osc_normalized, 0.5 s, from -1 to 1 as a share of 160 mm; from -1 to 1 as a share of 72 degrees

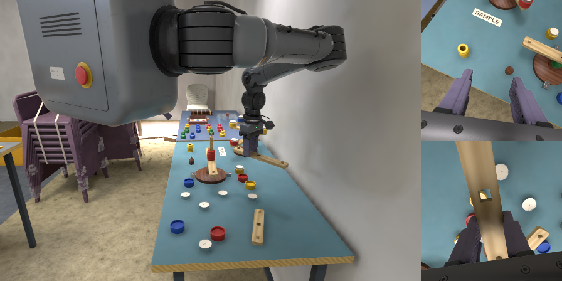R 482 -166 981, 0 0 -100, -98 22 0, 33. L 559 326 1053, 50 -40 -76, -63 -78 0, 54. Base. Camera -364 -499 1336, 81 49 -33, 52 -85 1

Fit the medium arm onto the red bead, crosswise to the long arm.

[0.034, 0.581, 0.376, -0.005, 0.002, 0.282, 0.64, 0.000, 0.000, 0.000, 0.000, 0.000, 0.000, -0.15, 0.000, 0.000, 0.000]
